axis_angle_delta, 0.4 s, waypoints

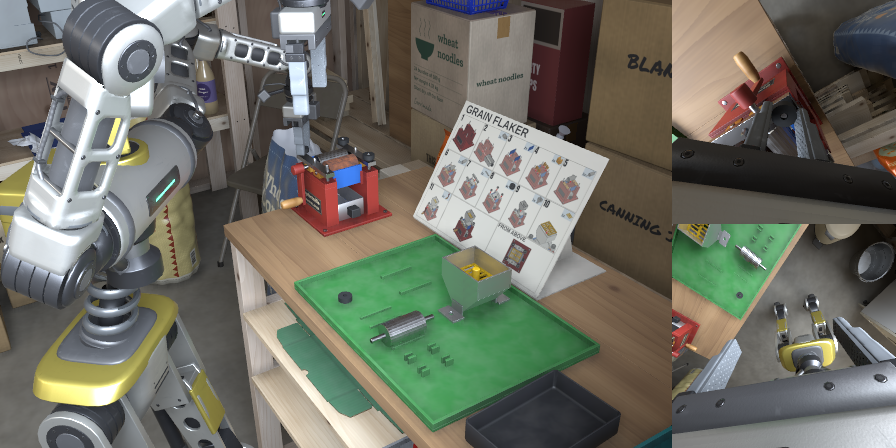R 339 39 506, 0 0 -100, 0 -100 0, 110. L 164 654 164, 0 0 -100, 11 99 0, 28. Base. Camera 564 -904 817, -18 86 -48, 98 18 -5

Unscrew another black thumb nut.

right position: 0.0 0.0 0.0
left position: 0.0 0.0 0.0; rotation: 0.00 0.00 1.00 24.4; gripper: 0.0
base: 0.0 0.0 0.0
